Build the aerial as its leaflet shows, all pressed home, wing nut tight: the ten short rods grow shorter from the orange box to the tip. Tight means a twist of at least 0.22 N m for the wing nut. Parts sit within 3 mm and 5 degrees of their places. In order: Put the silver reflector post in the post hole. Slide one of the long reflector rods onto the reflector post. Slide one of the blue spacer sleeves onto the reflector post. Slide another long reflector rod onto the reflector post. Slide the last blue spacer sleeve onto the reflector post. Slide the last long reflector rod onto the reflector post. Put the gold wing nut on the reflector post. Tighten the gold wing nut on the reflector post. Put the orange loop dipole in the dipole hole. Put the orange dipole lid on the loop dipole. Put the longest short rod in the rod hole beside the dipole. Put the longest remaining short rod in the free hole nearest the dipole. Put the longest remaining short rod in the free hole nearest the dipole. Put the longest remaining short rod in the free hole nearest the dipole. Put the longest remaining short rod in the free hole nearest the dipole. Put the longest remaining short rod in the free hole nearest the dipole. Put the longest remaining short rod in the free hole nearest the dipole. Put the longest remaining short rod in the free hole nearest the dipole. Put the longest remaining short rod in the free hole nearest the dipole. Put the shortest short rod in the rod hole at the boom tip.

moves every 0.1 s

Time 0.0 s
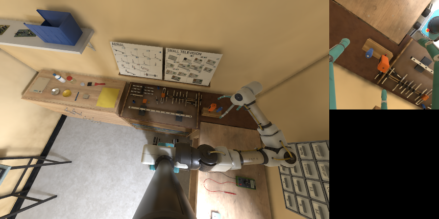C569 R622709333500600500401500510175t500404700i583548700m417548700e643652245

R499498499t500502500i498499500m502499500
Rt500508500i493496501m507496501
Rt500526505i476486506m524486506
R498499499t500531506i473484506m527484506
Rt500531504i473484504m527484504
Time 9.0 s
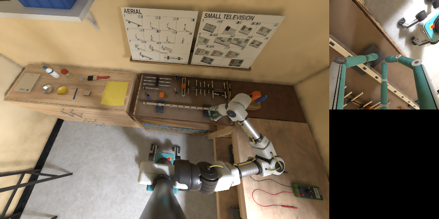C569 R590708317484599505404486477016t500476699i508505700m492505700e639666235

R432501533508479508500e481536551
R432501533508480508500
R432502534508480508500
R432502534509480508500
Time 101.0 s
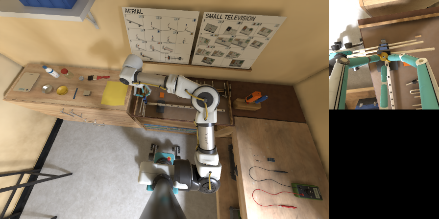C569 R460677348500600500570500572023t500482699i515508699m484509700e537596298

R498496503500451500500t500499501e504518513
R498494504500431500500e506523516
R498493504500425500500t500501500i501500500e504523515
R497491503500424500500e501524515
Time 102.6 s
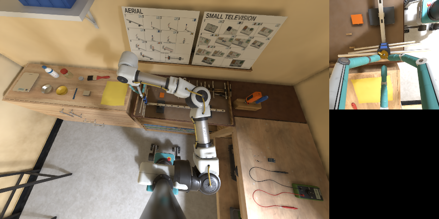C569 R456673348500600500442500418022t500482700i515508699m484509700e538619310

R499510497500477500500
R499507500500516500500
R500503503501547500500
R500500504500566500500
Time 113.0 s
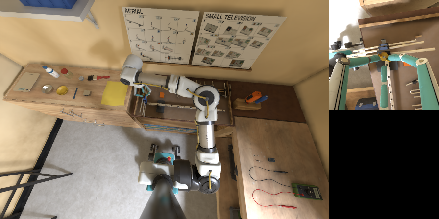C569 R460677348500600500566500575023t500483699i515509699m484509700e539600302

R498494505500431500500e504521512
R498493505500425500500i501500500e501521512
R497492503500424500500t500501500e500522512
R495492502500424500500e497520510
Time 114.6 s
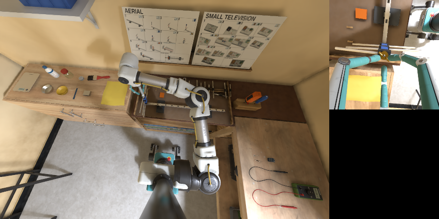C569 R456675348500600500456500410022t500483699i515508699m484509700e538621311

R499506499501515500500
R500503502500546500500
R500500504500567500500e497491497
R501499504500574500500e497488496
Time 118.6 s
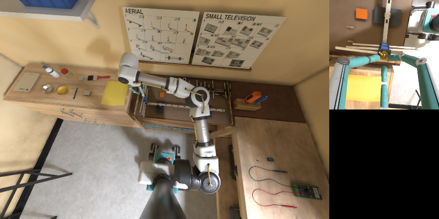C569 R456675349500600500457500410022t500482699i515508699m484509700e538622312

R499507500500514500500
R500504502501544500500e499495499
R500500504501562500500e500488496
R501499504501570500500e499488496
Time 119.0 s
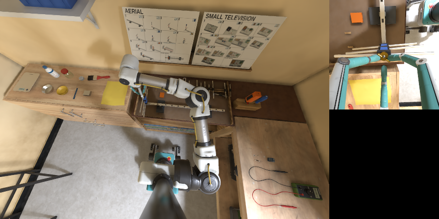C569 R456677349500600500430500429023t500482699i516508699m484509700e538621311

R502499503500571500500e499488496
R503499503500571500500t500501500
R504499502500571500500e503487494
R504499501500571500500e501487495
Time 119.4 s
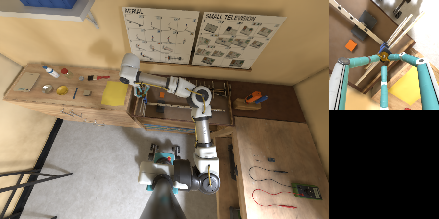C569 R457677351500600500400500503023t500483699i517508699m484509700e539617310

R504499499500572500500i497501500e501485494
R504499498500572500500e502484493
R504499497500572500500e503483492
R503499496501571500500i497500500e502483492
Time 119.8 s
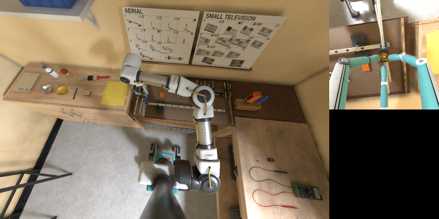C569 R459677350500600500436501576023t500483699i516509700m484509700e539610307

R503499495501571500500e501482491
R502499495500571500500e500482490
R501499495500572500500t500499500e498482489
R500499494500572500500i496499499e496481488
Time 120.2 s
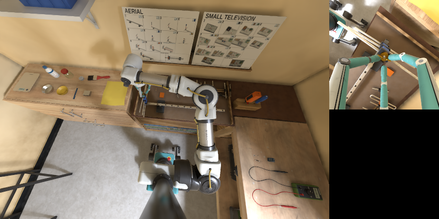C569 R460677350500600500513500599023t500483699i516509700m484509700e540604304

R499499493501572500500e493479487
R498499493501571500500e491478485
R496499494501571500500t500498501i495500498e488479484
R495499495500568500500i493500498e485482485
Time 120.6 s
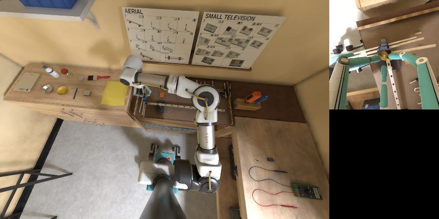C569 R460677348500600500582500558024t500484699i520508701m484509700e537596299

R495499497500549500500t500497501e488488489
R497499500500527500500t500496501i489500497
R498499501t500495501i487501497
Ri485501497
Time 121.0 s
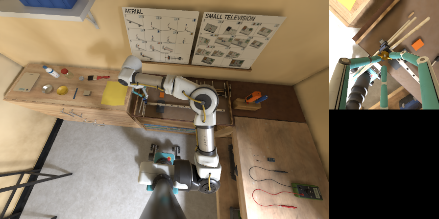C569 R459677347500600499598500518025t500485699i521508700m484509700e534592296

Rt500494502i484501497
R498499502501497500500i483501496
R499499503501481500500t500493502i482501496
R500499504500462500500i482501495
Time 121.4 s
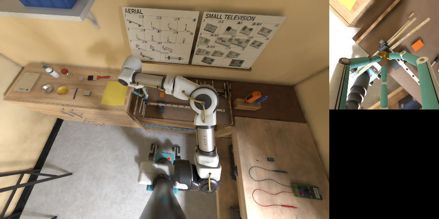C569 R459677347500600500597500523024t500484699i519509700m484509700e535593296

R500498505500448500500t500493501i482501495e510519515
R500495504500445500500e508517513
R500485502500460500500
R502478502t500501500i493498498
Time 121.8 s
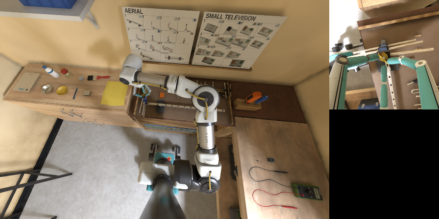C569 R460676348500600500568500573022t500478700i506511697m484509700e538598299

R506479512t500504499i497499499
R512489526500499499500t500505499i509499503
R517508539i512499503
R519526545i511500503e495528516
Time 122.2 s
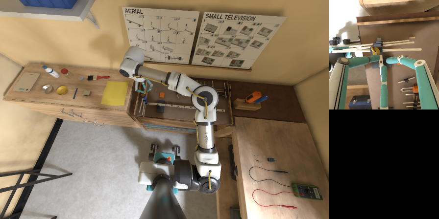C569 R463671356500600500564500577020t500482700i510508698m484509700e537600301

R515534538i505500501e497527514
R509533527501500500500e497523512
R503521513e498514507
hold
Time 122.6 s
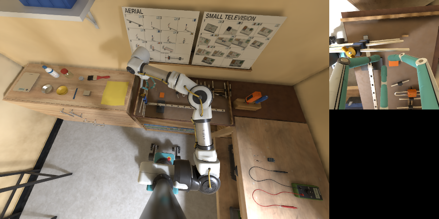C569 R468682366500600499564500577022t500483700i515508699m484509700e536608305

R499502500
hold
hold
R496499500
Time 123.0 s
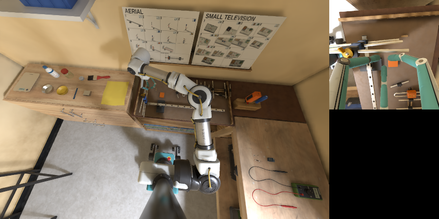C569 R468683367500600500564500577022t500483700i515508699m484509700e537608306

R493499500
hold
hold
R498499499
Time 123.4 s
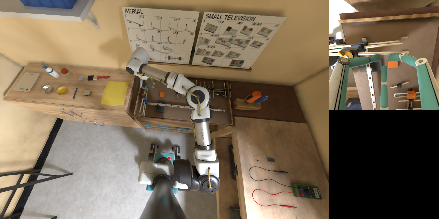C569 R466683367501600500564500577022t500483700i515508699m484509700e535609306

hold
hold
R497499499
R495499499
R494499499
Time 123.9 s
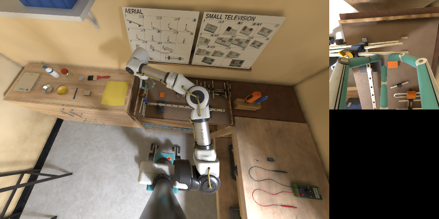C569 R466683367501600500564500577022t500483699i515508699m484509700e534609306

R494499500
R495500500
Rt500497501
R496500499
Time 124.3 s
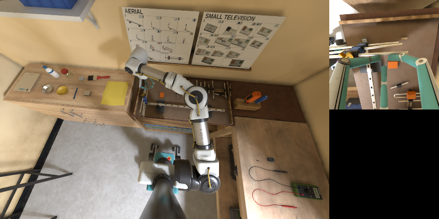C569 R465683368501600500564500577021t500485699i515508699m484509700e533609306

hold
Rt500496501
R498500499
R506499498500499500500
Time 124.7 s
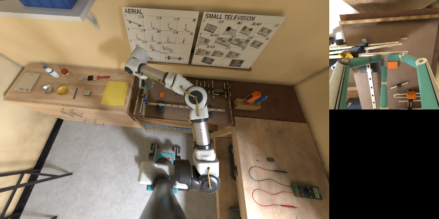C569 R464683368501600500564500577021t500484699i515508699m484509700e532609306

R517499498501495501500t500495501
R529502501503485501500
R539506506505474501500t500501500e546501504
R544512510506464501500e550506504
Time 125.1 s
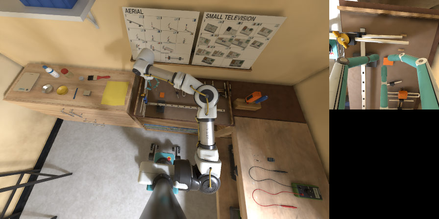C569 R473684369499600503552498585024t500480700i515508699m484509700e544608307

R547515511506459500500t500503500e552510503
R549516511506456500500e553514503
R550516511507455499500e554516500
R549516511507454497500e550519499
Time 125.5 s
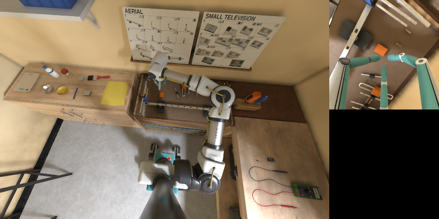C569 R491690374496599510499490599022t500483700i515508699m484509700e562611307

R548518511507454496500e547520497
R548518512507454494500e541519497
R547518512507455494500e540518494
R547520513507455492500e536520494
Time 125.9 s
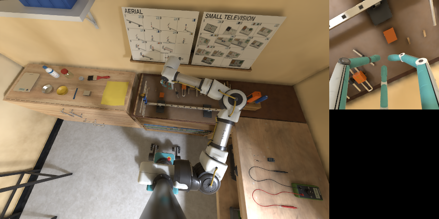C569 R507696378495599516448484584022t500483700i515508699m484509700e577617305

R547521516507456491500e534522494
R547522517506457490500e528521495
R547524518506458489500e524521496
R546527520506460487500e520519496
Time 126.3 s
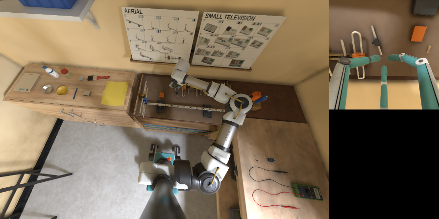C569 R523704384497598520412487547022t500483700i515508699m484509700e587624303

R544527522506462486500e516518497
R537524519505469487500
R529519516503477490500
R516511510502487494500
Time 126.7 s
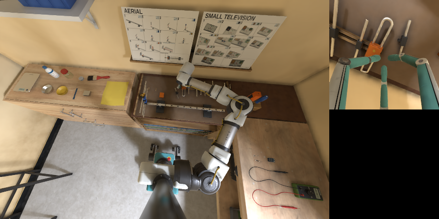C569 R536712391502597525401498513022t500483700i515508699m484509700e592629302

hold
R501500500501498498500
hold
hold
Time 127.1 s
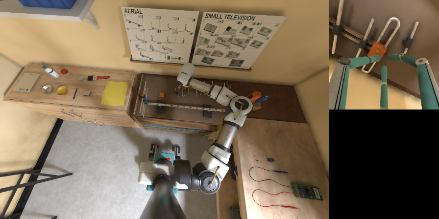C569 R537713392503597526400500510022t500483700i515508699m484509700e592630302

Rt500488499i493496500m508496500
Rt500481501
Rt500480501
Rt500479500
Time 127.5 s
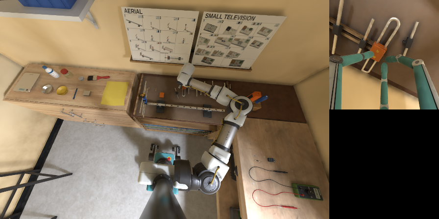C569 R537713392503597526400501510025t500462701i508505699m492505700e592630302

Rt500484499
hold
hold
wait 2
R499509502
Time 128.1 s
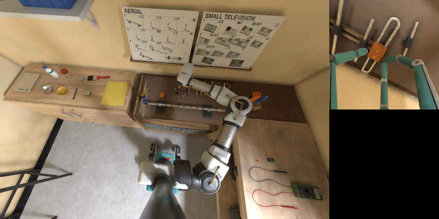C569 R537713392503597526400501510033t500449700i508504699m492505700e592630302

R499520506
R500528507
R500527507
R499517504
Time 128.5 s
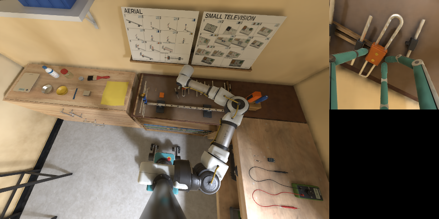C569 R537721394503597525400501510033t500449700i508504699m492505700e591634303

R499508501
hold
hold
hold
Rt500505500i496498500m504497500
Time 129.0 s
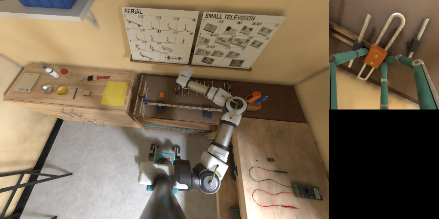C569 R537723395503597526400501510033t500449700i508504699m492505700e590636304

hold
Rt500505500i496498500m505497500
Rt500504500i495497498m506497498
Rt500515497i482490491m518490490
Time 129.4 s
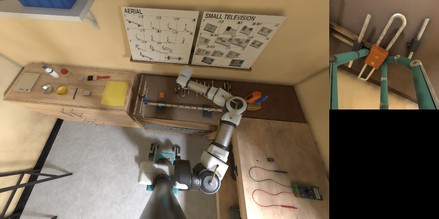C569 R537723395503597526400501510027t500453700i505503700m495503700e590636304

Rt500526495i471483484m530483483
Rt500529494i467481481m533481480
Rt500529494i466481480m533480480
R499492496t500529494e500495499
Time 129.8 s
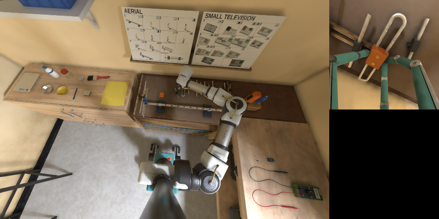C569 R537723395503597526400501510023t500456699i504503699m497503699e590636304

R497482490e504489495
R489472479e507483492
R474468466500500501500e506481492
R458471456e502482494
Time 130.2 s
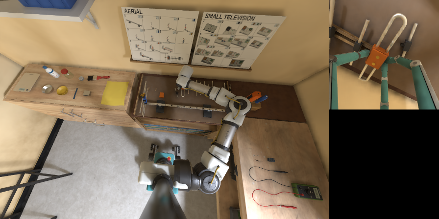C569 R534717390503597526400500510023t500456698i504503699m497503699e592631302

R445475450500499501500e494481498
R437480447500498500500e485483503
R432483447e478483506
R430486448500498499500e468483510
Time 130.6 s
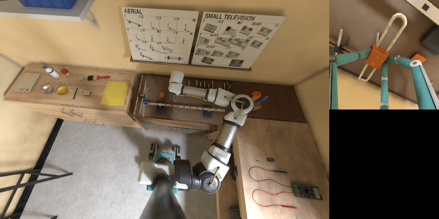C569 R515709373502596527400499508023t500456698i504503699m497503699e588624302

R429489449500498498500e459482512
R428492450500499498500
R428495451500501498500
R435500456499502500500
